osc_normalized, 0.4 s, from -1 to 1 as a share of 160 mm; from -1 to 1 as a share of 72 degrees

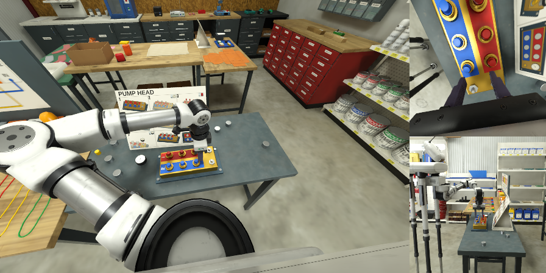R 580 -28 108, 1 1 -100, 100 1 1, 51. Base. Head -7 50. Camera 246 -9 606, 64 -8 -76, -12 -99 0

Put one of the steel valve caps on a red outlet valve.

[0.413, -0.357, -0.014, 0.050, 0.003, -0.001, 0.08, 0.000, 0.000, 0.000, 0.000, 0.000]
